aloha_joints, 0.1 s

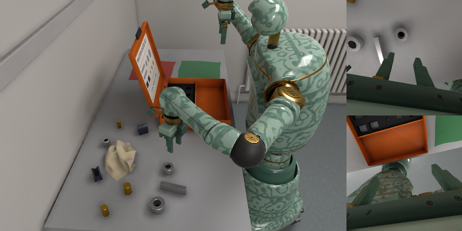R joints 140 47 -69 123 -96 144 -145, 294 -187 367, 0 0 -100, 0 -100 0, 110. L joints 117 62 -96 111 -120 114 -20, 481 306 150, 0 0 -100, -52 -85 0, 42. Torso joints 224. Base. Camera 413 1018 861, 8 -78 -62, -100 -8 -2
[2.035, 1.081, -1.675, 1.940, -2.090, 1.994, -0.348, 0.38, 2.451, 0.813, -1.206, 2.147, -1.669, 2.507, -2.533, 1.00, 0.224, 0.000, 0.000, 0.000]

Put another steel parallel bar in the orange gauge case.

[2.050, 1.169, -1.691, 1.899, -2.125, 2.025, -0.336, 0.38, 2.452, 0.812, -1.207, 2.147, -1.669, 2.508, -2.533, 1.00, 0.224, 0.000, 0.000, 0.000]
